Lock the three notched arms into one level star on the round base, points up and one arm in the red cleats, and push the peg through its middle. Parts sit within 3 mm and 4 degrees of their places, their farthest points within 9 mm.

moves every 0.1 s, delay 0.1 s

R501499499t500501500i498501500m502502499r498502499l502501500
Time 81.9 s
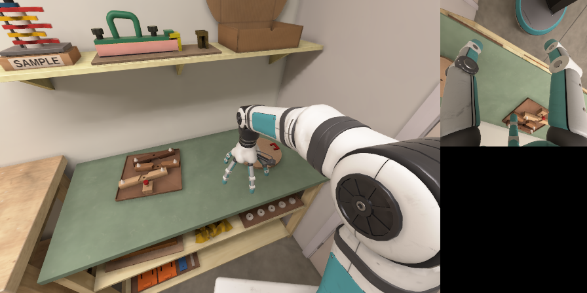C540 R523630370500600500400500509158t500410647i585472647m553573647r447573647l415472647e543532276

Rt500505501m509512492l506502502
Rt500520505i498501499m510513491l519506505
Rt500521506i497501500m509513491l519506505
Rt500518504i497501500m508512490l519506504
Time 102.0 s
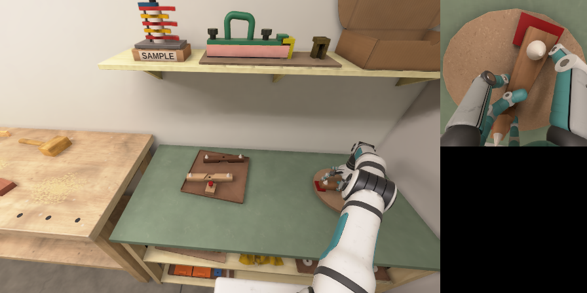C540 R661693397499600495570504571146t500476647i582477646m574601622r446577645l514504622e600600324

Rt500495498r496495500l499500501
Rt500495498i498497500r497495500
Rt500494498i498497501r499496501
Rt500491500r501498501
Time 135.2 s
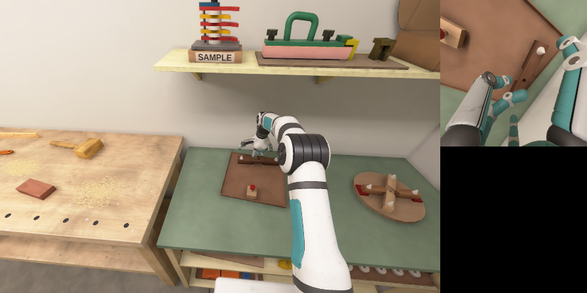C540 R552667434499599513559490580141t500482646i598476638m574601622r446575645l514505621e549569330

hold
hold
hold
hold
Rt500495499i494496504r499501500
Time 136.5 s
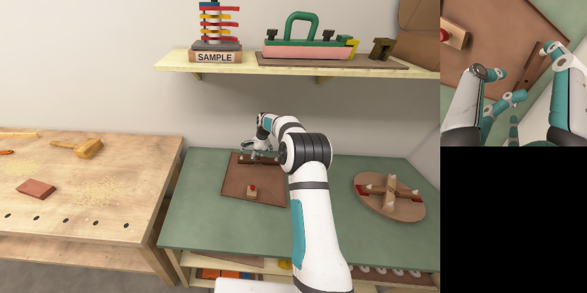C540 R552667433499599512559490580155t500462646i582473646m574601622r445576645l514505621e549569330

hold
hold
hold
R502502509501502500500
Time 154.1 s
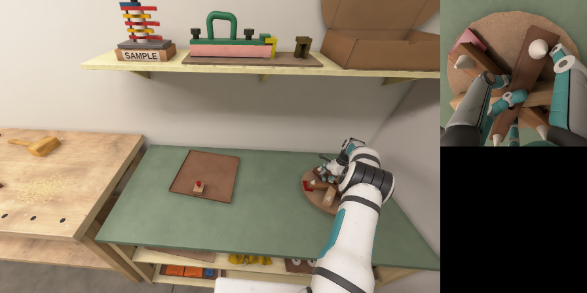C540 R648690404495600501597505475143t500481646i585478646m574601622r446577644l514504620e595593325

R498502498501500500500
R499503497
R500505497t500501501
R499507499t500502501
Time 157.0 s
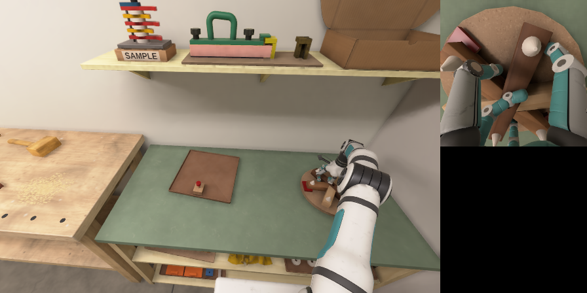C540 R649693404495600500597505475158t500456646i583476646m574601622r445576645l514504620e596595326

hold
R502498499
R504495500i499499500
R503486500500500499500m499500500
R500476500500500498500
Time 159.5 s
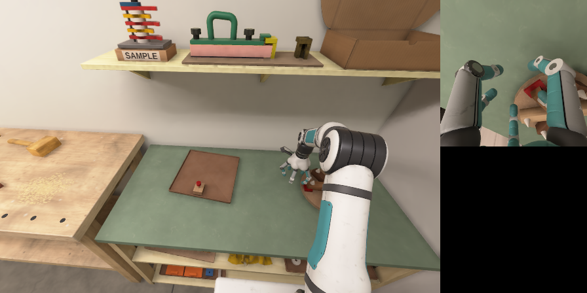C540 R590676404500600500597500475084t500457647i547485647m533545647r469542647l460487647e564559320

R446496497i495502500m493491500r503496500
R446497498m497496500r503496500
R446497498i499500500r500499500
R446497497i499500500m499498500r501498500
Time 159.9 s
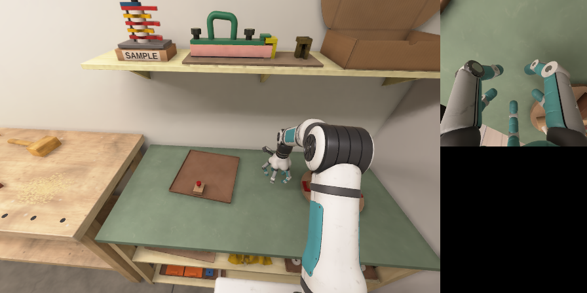C540 R566675403501600500597500475072t500457647i541487647m526537647r474535647l460487647e553556319

R446497497
R446497497
R446497497
R447497497
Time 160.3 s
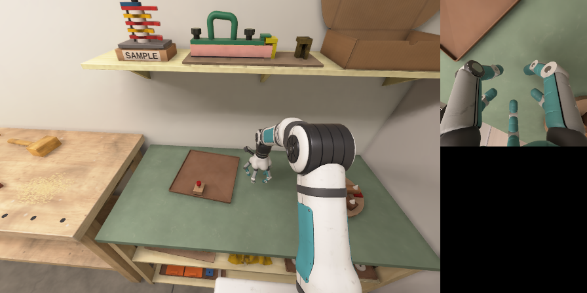C540 R542674403501600500597500475069t500457647i540487647m525535647r475534647l460487647e543554318

R447497497
R447497497
R446496497
R446496497
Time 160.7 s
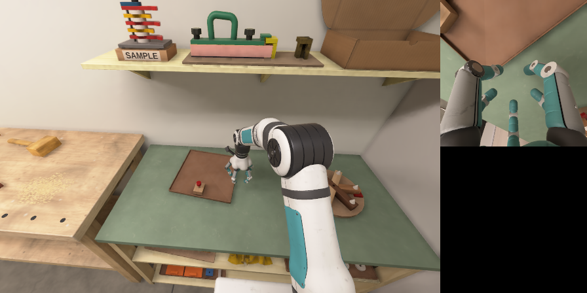C540 R519674402501600500597499475069t500457647i540487647m525535647r475534647l460487647e534556318

R447497497
R447497497
R448497497
R451497497
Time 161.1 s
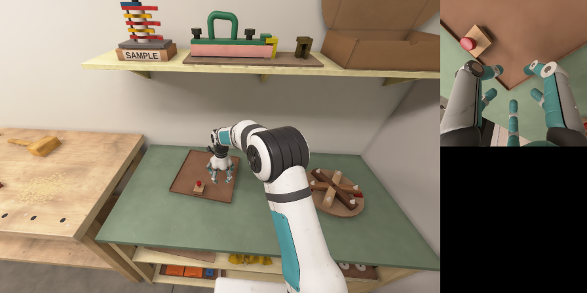C540 R495672402501600500597499475069t500457647i540487647m525535647r475534647l460487647e524559318

R456497498500500501500
R465497498
R473498498
R479498498
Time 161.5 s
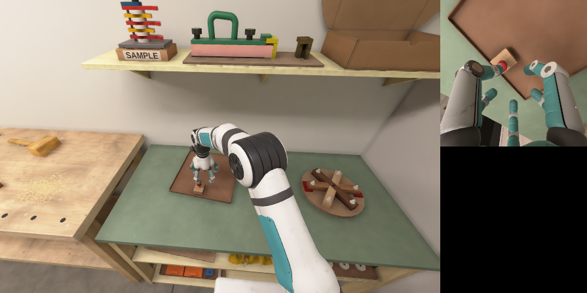C540 R477672401500600500597500475069t500457647i540487647m525535647r475534647l460487647e516563319

R484498498
R492498498
hold
hold
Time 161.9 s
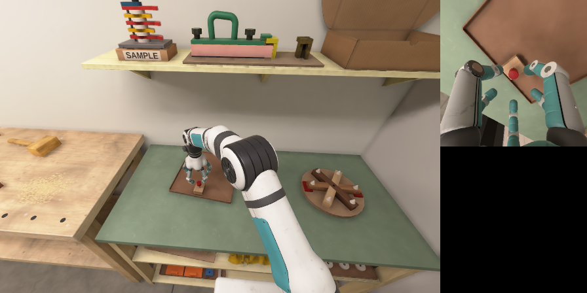C540 R471672401500600500597500475069t500457647i540487647m525535647r475534647l460487647e514565319

R501499499
hold
hold
R502499499
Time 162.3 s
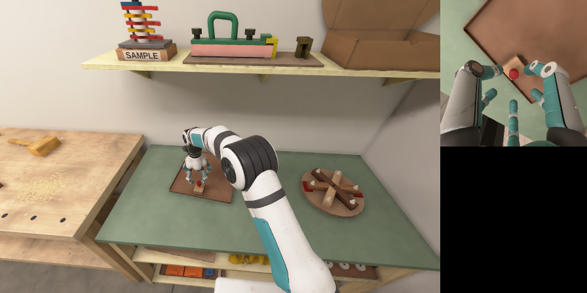C540 R471672401500600500597500475069t500457647i540487647m525535647r475534647l460487647e514565319

R503499499
hold
hold
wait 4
R501510498t500503500i496501500m498497500r502497500l503501500
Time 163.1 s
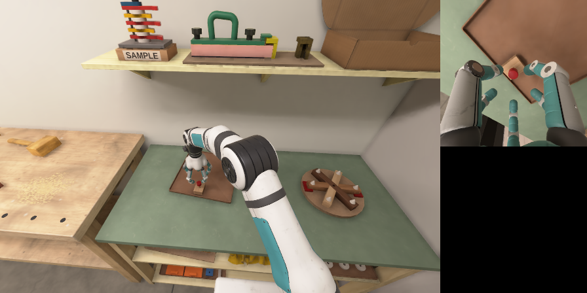C540 R472672401500600500597500475069t500457647i540487647m525535647r475534647l460487647e515565319

R501522498t500505500i495502500m497496500r503496500l505501500
R501526498t500505500i495502500m497496500r503496500
R501522498t500505500i495502500m497496500r503496500l505502500
R501517498t500505500i495502500m497496500r503496500l504502500
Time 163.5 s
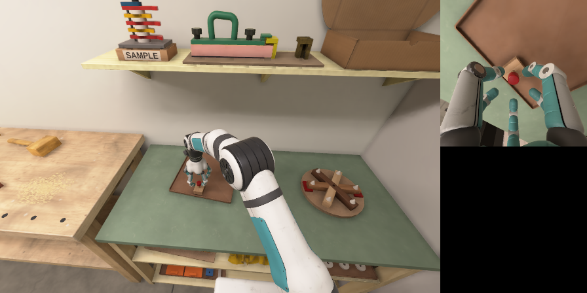C540 R472681401500600500597500475060t500462647i536489647m522531647r478530647l464488646e513569322

R501513499t500505500i494502500m497496500r503496500l504502500
R501507499t500505500i494502500m497496500r503496500l505501500
Rt500505500i494502500m497496500r503496500l505501500
Rt500505500i494502500m497496500r503496500l505501500
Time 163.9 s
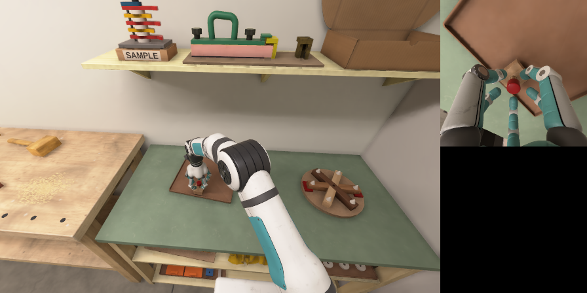C540 R472686401500600500597500475048t500469647i529491647m519526647r481526647l470490647e513571323

Rt500505500i494502500m497496500r503496500l505502500
Rt500505500i494502500m497496500r503496500l505502500
Rt500505500i494502500m497496500r503496500l505502500
Rt500505500i494502499m497496500r503496500l505502500
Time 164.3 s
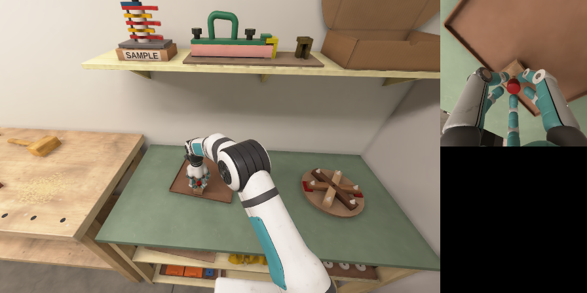C540 R472686401500600500597500475036t500475647i522493647m516522647r484521647l475492647e513570323

Rt500505500i494502499m497495500r503496500l505502500
Rt500505500i494502500m497495500r503496500l505502500
Rt500505500i495501500m497495500r504496500l505502500
Rt500505500i500500499m496495499r501499499l501500499
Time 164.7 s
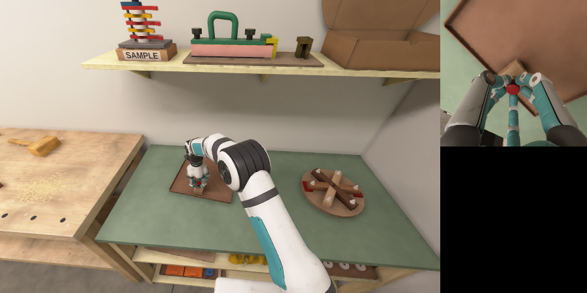C540 R472686401500600500597500475024t500481647i517495648m512516647r487517647l480494647e513570323

Rt500501500i498501499m499499499r502497499l503501499
Rt500513492i479507487m488484488r513482488l520506488
Rt500525483i464511473m479472474r522470474l535511474
Rt500531476i458513461m475466463r526464462l542513462
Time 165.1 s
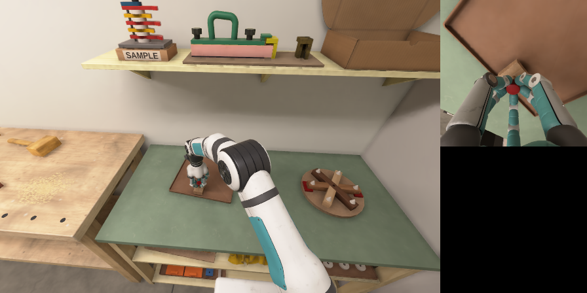C540 R472686401500600500597500475020t500483646i515495647m511514646r488516647l482494647e513570323

Rm476467464l541513463
Ri460513463m476467465
Rt500529478
Rr525464462
hold
R501498499
R501493499
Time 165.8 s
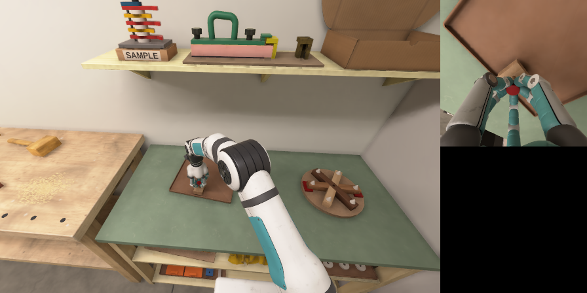C540 R472686401500600500597500475019t500485646i514495646m510514646r489516647l482494646e513570323

R501488499
R501483499
R501479499
R501473499
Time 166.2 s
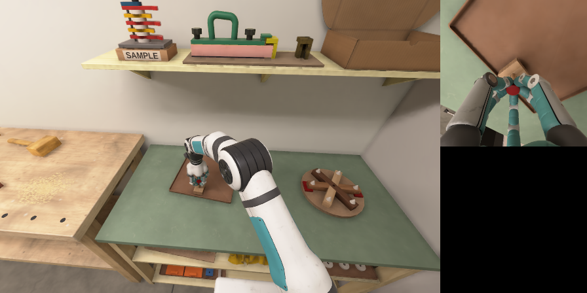C540 R472680401500600500597500475019t500485646i514495646m510514646r489516647l482494646e513567321

R504467499
R516465498
R530467498
R543479499
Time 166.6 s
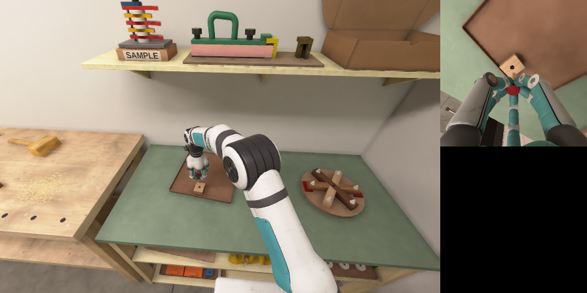C540 R476667401500600500597500475019t500485646i514495646m510514646r489516647l482494646e519560316

R552492499
R555499498
R555499498i461514463r525463462l540514463
R555499498
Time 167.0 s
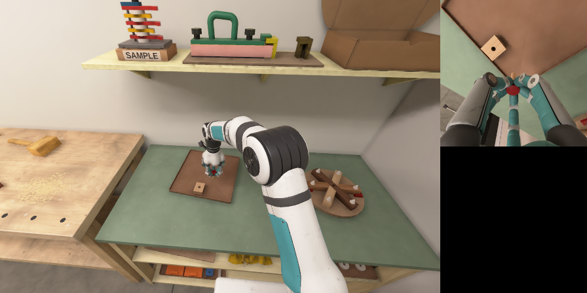C540 R498664400499600500597501475019t500485646i514495646m510514646r489516647l482494646e529553314

R555499498
R555499498
R555499499
R555499499500500499500
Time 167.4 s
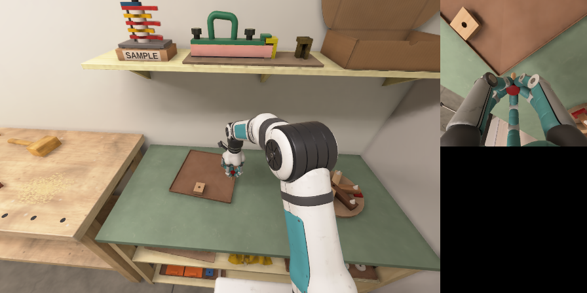C540 R521664400499600500597501475019t500485645i514496646m510514646r489516647l482495646e538550312

R555499498
R554498498
R554498498
R555499498
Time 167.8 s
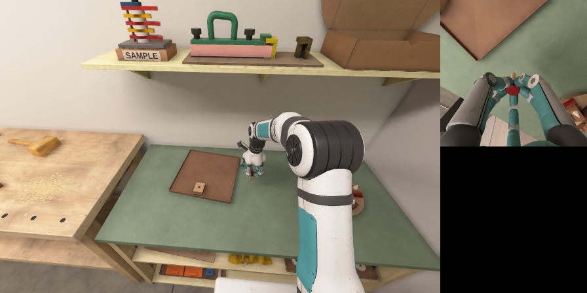C540 R545663399500600500597500475019t500485645i514496646m510514646r489516647l482495646e547549311

R555499498
R555499498
R555499498i461514464r524463461
R555499498
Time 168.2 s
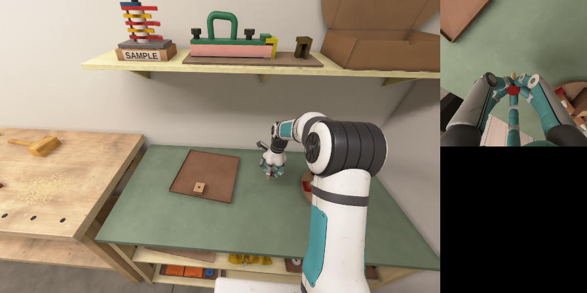C540 R568663398500600500597500475019t500485645i514496646m510514646r489516647l482495646e556549311

R555499499
R554499499
R554499498
R554499498
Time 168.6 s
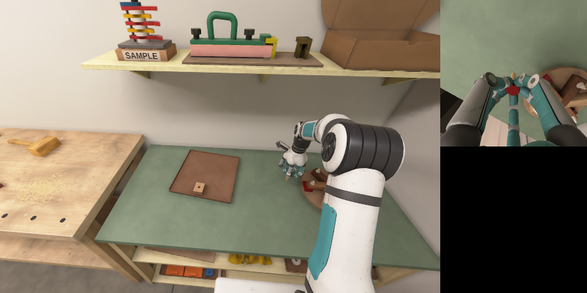C540 R592663398500600500597500475019t500485645i514496646m510514646r489516647l482494646e566553313

R555499498
R554499498
R554499498
R554499498
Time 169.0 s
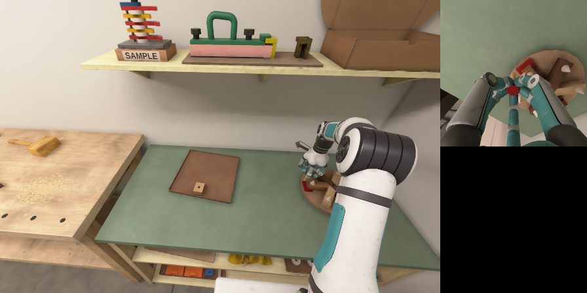C540 R615663397500600500597500475019t500485645i514496646m510514646r489516647l482494646e576558315

R554499499m476468465l540515463
R553499499
R550500498
R542501498
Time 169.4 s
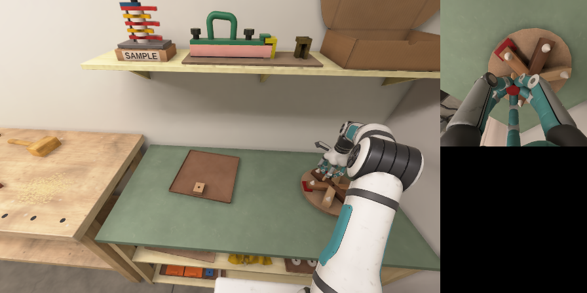C540 R639663397499600500597500475019t500485645i514496646m510514646r489516647l482495646e587568317

R533503498
R521508499
R510513499
R503514499
